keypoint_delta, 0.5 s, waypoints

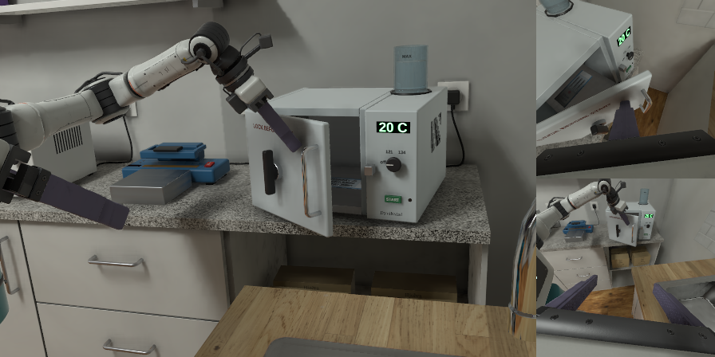R -228 173 560, 36 57 74, 86 12 -50, 128. L 34 244 1076, 56 81 16, 25 2 -97, 0. Camera 445, -2 28 96, 100 7 0

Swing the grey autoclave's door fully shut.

R500500500 L560515538521473545507474549
